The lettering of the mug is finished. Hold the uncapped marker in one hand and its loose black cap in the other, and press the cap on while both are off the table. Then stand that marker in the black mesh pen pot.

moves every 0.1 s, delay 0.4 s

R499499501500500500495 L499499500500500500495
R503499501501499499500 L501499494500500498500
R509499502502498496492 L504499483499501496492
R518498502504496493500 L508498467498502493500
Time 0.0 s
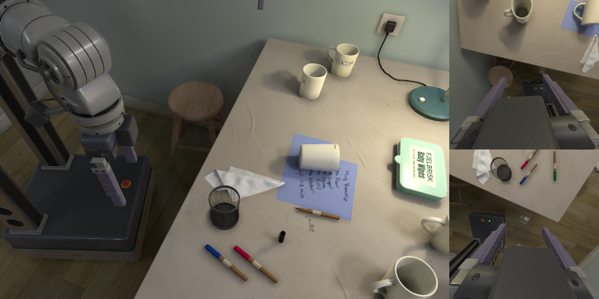C549 R459615331500600500498500400080e438552346 L527615499500600500498500400080e502552500

R525497503506494490500 L511497453497503490497
R531496504507492488496 L513496444497503487500
R532494504507492488494 L514495443497503487497
R532493504507492488500 L515493443497502487500
R532491504506493487497 L515492442497502487497
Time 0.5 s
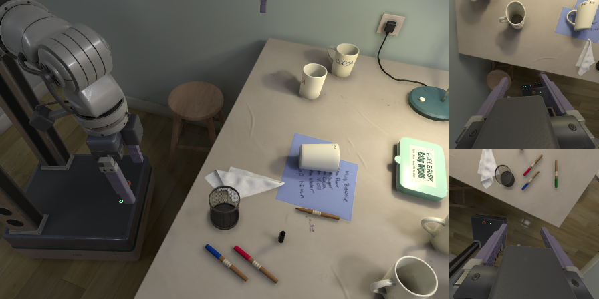C549 R463615332506600504501504400072e439552345 L530615490506600498496499400069e501552495

R531490505506493487500 L514491442497503486500
R531488505506493486497 L514489443497503487497
R531486505506492486500 L514488443497503487500
R532485504505493486496 L514487443497503487496
R532485504505493486500 L514486443498503486500
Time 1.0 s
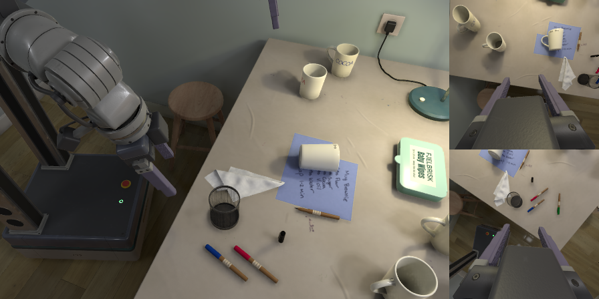C549 R479612334525595517516513402063e444552339 L537612462527596493491496401063e496552473

R531483505505493486500 L514485444498503486500
R530482505504494486500 L514483444498503487500
R530480505504494486494 L514482445497502487494
R530480505504494486500 L514481445498502487500
R531479504504494486497 L513481445498502487497
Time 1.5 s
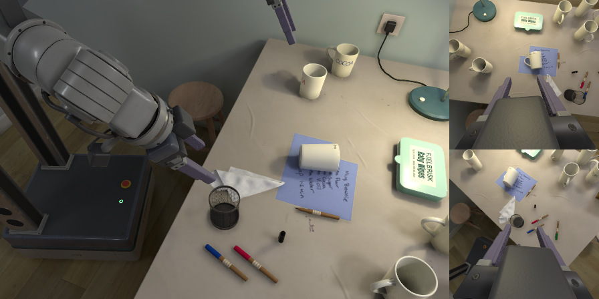C549 R495606336542586530532517407056e448552333 L544607434548587488485495401056e491552452

R531478504503495486500 L513480444498502487500
R530477505503495486497 L513479446498502487497
R530475505503495485500 L514478446498502487500
R529475505503496485497 L514477447499502487497
R529474505503496485500 L513476446499502487500
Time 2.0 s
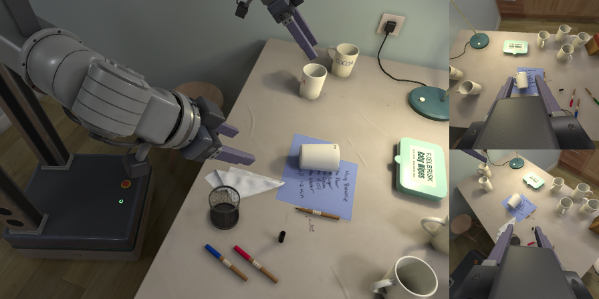C549 R510597337557572540545514412047e454552328 L551599406565574483480495402047e489552430

R530474505502496485497 L513475446499502487497
R527476504502497487500 L511477453499502488500
R521479504502497489500 L509481462499502490500
R513485503501498493500 L505486476499501494500
L502492490
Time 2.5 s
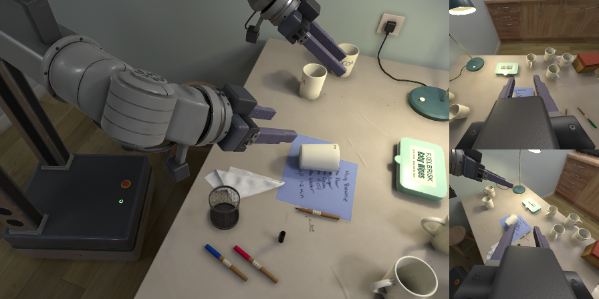C549 R525586339569554548554506416038e461552325 L558589379578559480476498403038e488552408

R500496502
hold
hold
R499499501 L499499501
R499504501e500506500 L500504501e500506500
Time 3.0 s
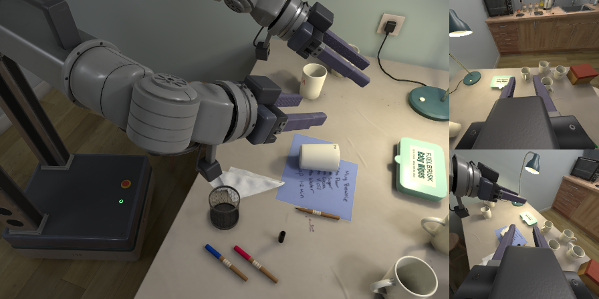C549 R533580340574544551557500418038e467552323 L562583365584549478475500403038e489552394

R499512501e500514500 L500512502e500514500
R499518501e500521500 L499518502e500521500
R500519501e500521500 L499519501e499521500
R500512501e500515500 L499512501e500515500
hold
hold
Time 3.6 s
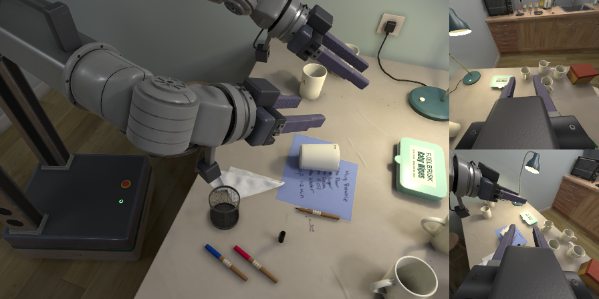C549 R533582340574544551557500418038e466554323 L562585365584549478475500403038e489554394

hold
R499499501 L499499501
R499501501e499504500 L499501501e500504499
R499505501e499507500 L499505501e500507500
R499509501e499512500 L499509501e500512500
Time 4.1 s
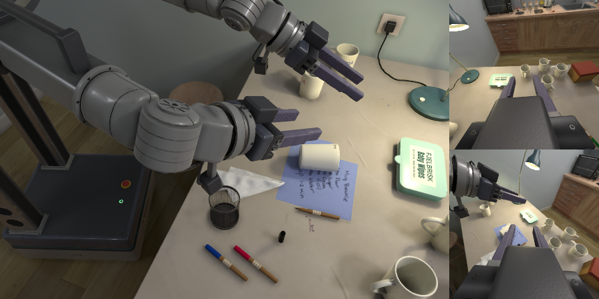C549 R533588340574544551557500418038e467560323 L562591365584549478474500403038e489560394

R499512501e499515500 L500512501e500515500
R499515501e499518500 L500516501e500518500
R499519501e499521501 L499519501e500521500
R499522501e500523501 L499523501e500523500
R499526502e500524501 L499526501e501524499
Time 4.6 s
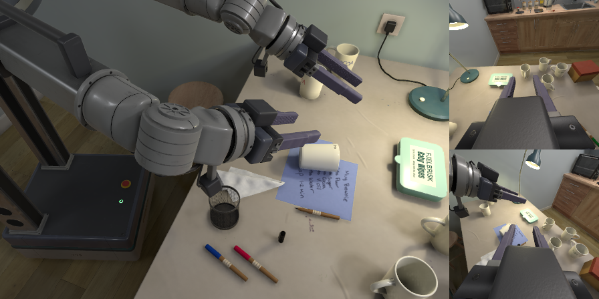C549 R533590340574544551557500418038e467562323 L561593365584549478474500403038e489562394

R499529502e501525502 L499529501e502525499
R499529501e501525501 L499528502e502525499
R499527501e500525500 L499527502e501525500
R499525501501500498500e500525500 L499525501e500525500
R499525501e500525500 L499526501e500525499
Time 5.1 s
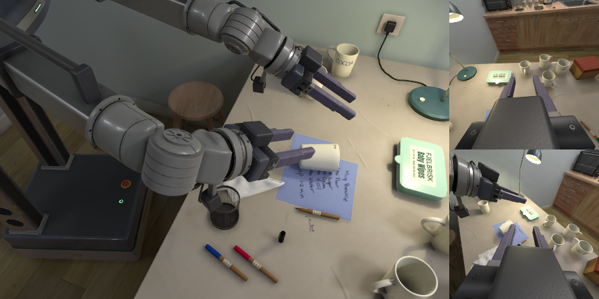C549 R533600340574544551557500418038e467572323 L562604365584550478474500403038e489572394

R499525501e500525500 L499525501e500525499
R499526501e500525500 L499526501e501525499
R500526501e500524500 L500526501e501524499
R500526501e501525500 L500526501e501525499
R500526501e500524500 L500526501e501524500
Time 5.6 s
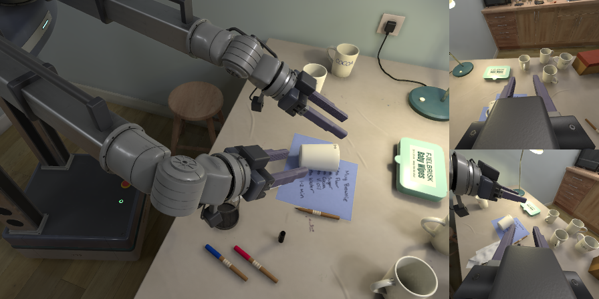C549 R533614340573545551557500418038e467585324 L561617365583551478475500403038e489585394

R499526501e500525501 L499526501e500525500
R499525501e499525500 L499524501e499525500
R499525501e499525500 L499525501e499525500
R499525501e500524500 L499525501e500524500
R499526501e500524501 L499526501e500524500
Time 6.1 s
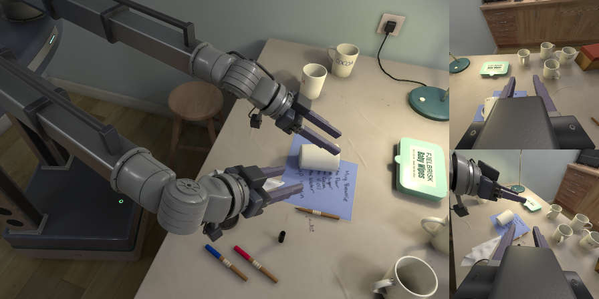C549 R533626340573546551557500418038e467597323 L562629365583551478474500403038e489597394

R499525501e500524500 L499525501e500524500
R499525501e500524500 L499525501e500524500
R499525501e500525500 L499525501e500525500
R499526501e500524500 L499525501e500524500
R499526501e500525500 L499526501e500525500
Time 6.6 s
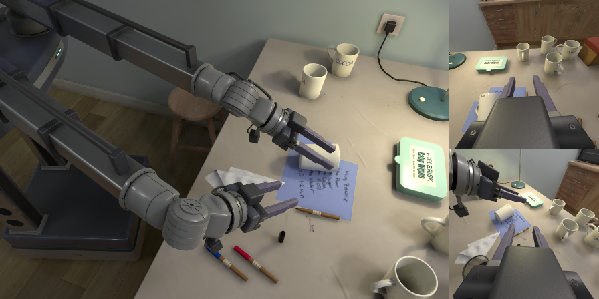C549 R533639340573545551557500418038e467610323 L562642365583551478474500403038e489610394

R500525501e500524500 L500525501e501524500
R500525501e500525500 L500525501e501525500
R500526501e500525500 L500526501e501525500
R499525501e500525500 L499525501e500525500
R499525501e500524500 L499525501e500524500
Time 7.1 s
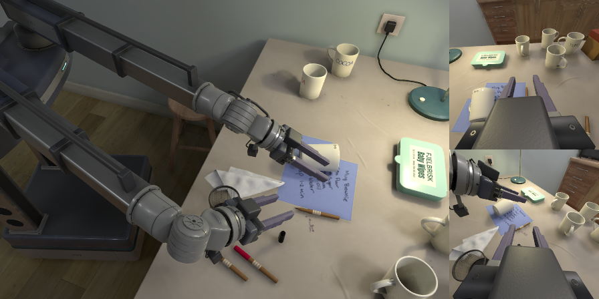C549 R533651340573545551557500418038e467622323 L561654365583551478474500403038e489622394

R499525501e500524500 L499525501e500524500
R499526501e500525500 L499526501e501525499
R499525501e500524500 L499525501e500524499
R499526501e500524500 L499525501e500524499
R500526501e500525500 L500525501e501525499
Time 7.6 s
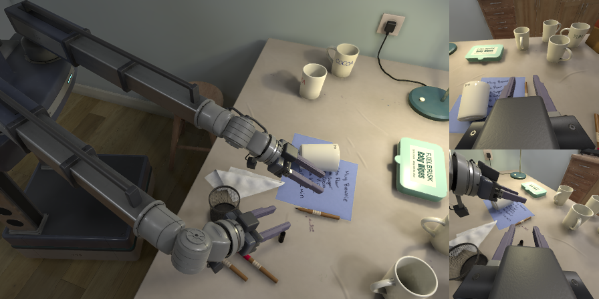C549 R533663340573545551557500418038e467635323 L562667365583550478475500403038e489635394

R500525500e500525500 L500525501e501525499
R500523501e500524500 L500524501e500524500
R499521501e498524500 L499521501e499524500
R499517501e498522500 L499517501e498522500
R499513500e499517499 L499513500e499517500
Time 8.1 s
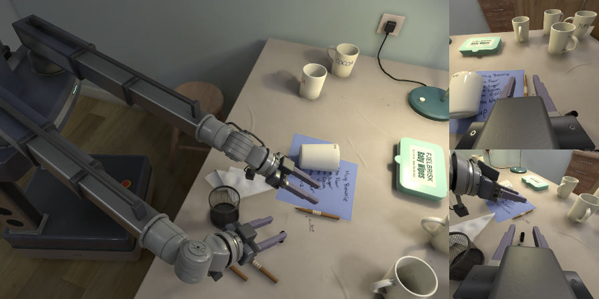C549 R533676340573545551557500418038e467647324 L561679365583550478475500403038e489647394

R499508501e499510500 L500508500e500510499
R499504501e500506500 L500504500e500506499
hold
L499498501
hold
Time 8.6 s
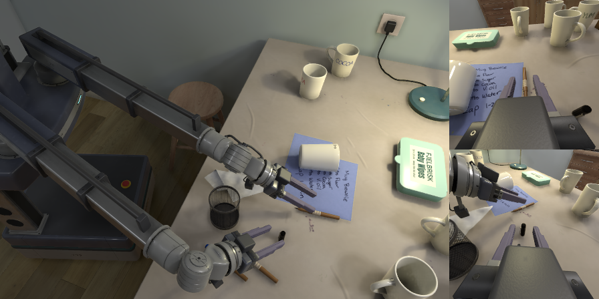C549 R533686340574544551557500418038e466658323 L561689365584549478475500403038e489658394

L499498501
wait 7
L499498501
L499497502
L499497502500500499500
hold
hold
hold
R504502504499500502500 L503504500500500503500
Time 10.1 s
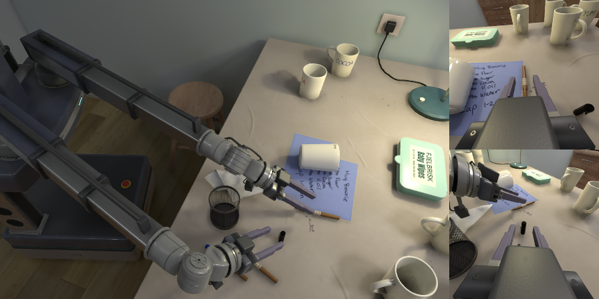C549 R533688340574544551557500418038e466660323 L561691365584549478474500403038e488660394

R508507507497500503494 L507509499501500505494
R512511510496500505500 L510513499502500508500
R512511511496500505488 L509515500502500509488
R512510511496500505500 L508515500502500509500
R510509509497501504500 L506512500502500508500
R507506507498501503500 L503509500501500506500
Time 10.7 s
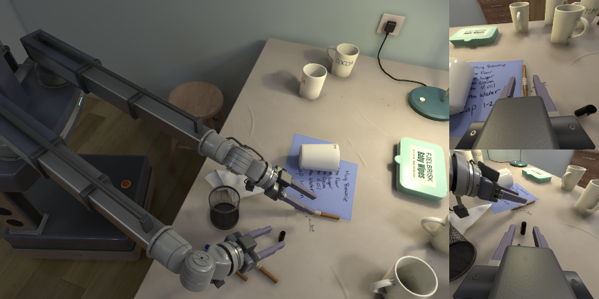C549 R534689341573546551557500418038e468660324 L563692365583552478475500403038e491660394

R504503505499500502500 L500505501501500504500
R502501502499500501500
L499499501
hold
R499498501500500500474 L499498501500500500474
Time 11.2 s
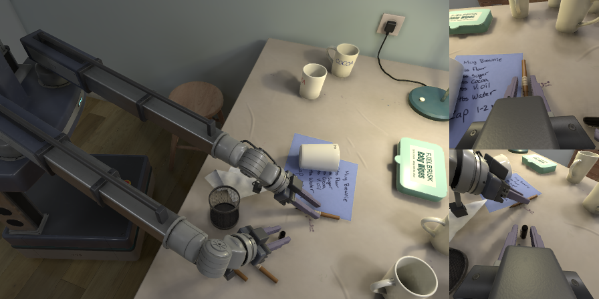C549 R540694345569554547556500417026e475660330 L566699364575563480475500403026e499660392

hold
hold
hold
hold
hold
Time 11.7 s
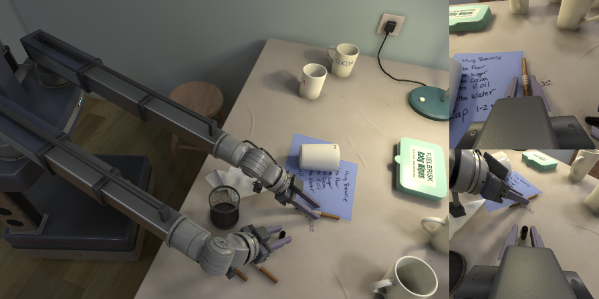C549 R540695346569556547556500417026e476660330 L566700365574564480474500403025e499660392

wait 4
R499494501e500496499 L500494501e500496500
R499488501e500489499 L500488501e500489500
R499479501e500482499 L499479501e500482500
R500472501e500477498 L499472501e498477500
R500466501e499475498 L499466500e497475501
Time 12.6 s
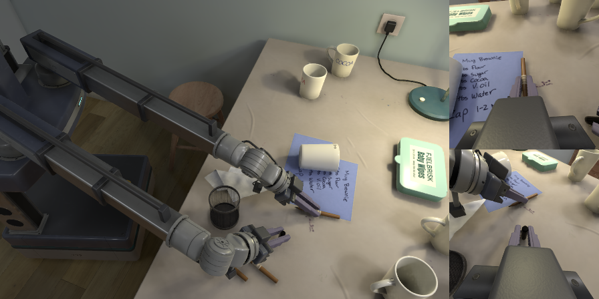C549 R540695346569556547556500417015e476660330 L566700365574564480474500403011e499660392

R499467500e499475498 L499467500e497475501
R499469500e499475498 L499469500e498475500
R499470501e500475499 L500470501500500502500e500475501
R500471501e500475499 L500471501e500475500
R499471501e500475499 L500470501e500475501
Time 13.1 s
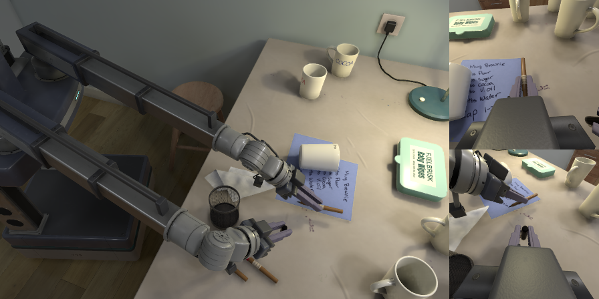C549 R540686346569555547556500417015e476651330 L566691365575563480475500403011e499651392

R499471501e500475499 L499471501e499475500
R499473501e501476500 L499473501e500476500
R500478501e502476500 L499478501e502476499
R500485501e502484500 L499485501e502484499
hold
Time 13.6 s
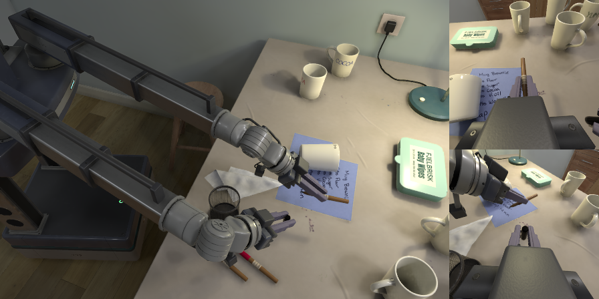C549 R540673346569554547556500417015e476639330 L566678365575563480475500403011e499639392

R499498501
L500499501
hold
hold
R497498503497497498500 L497499500497500501500
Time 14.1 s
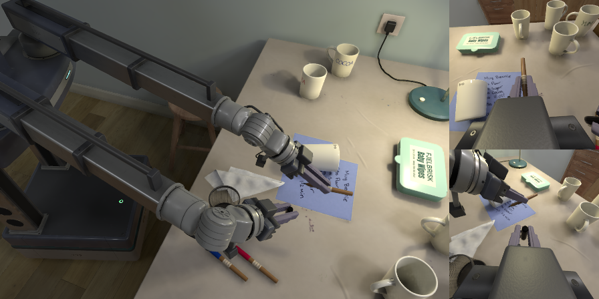C549 R540665346569556547556500417015e476630330 L566670365574564480474500403011e499630392

R495498506495494496500 L494500499494501503500
R492498510491491494500 L490501497489502505500
R490497512489488492500 L488501496487502507500
R488497513487487490500 L487502496486502509500
R488497514487487490500 L486502496486502510500
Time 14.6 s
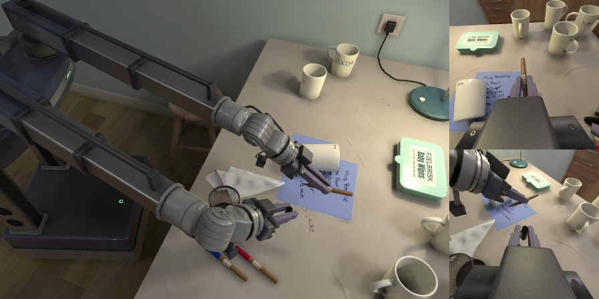C549 R540665346568556547558497419015e476630330 L566670364573564479475497403011e499630392

R487497515488487489500 L486502496486502510500
R487496515488486489500 L486502495487502511500
R487496514488486489500 L486503495488502512500
R487496514488487490500 L486502496489502513500
R487496515488488489500 L486502496490501513500
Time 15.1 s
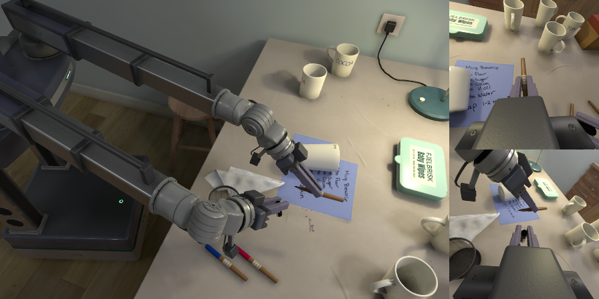C549 R535665352567555550571474434012e472630334 L560672362564567462474473407011e499630399

R487496515488487489500 L486502496491501514500
R487497515488487489500 L486502495492501514500
R488498514488487489500 L487502496492501514500
R488498514488487489500 L486502496493501514500
R489498513488487489500 L486502496494501514500
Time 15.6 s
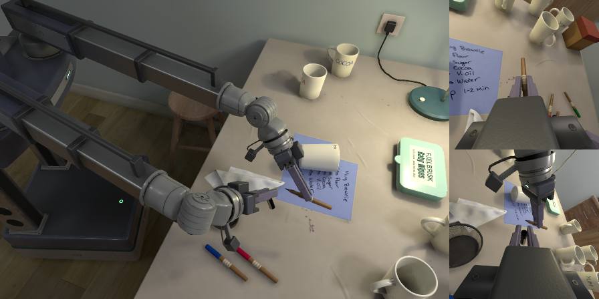C549 R529664358565553554576449459012e467630338 L553674359548570448480451415011e501630405

R491499512488487489500 L487502496495501514500
R493500510488487490500 L488502497496501514500
R497502508489488492500 L489501497497500512500
R499503505490490494500 L491501497498500509500
R501502502493493496500 L494500499499500506500
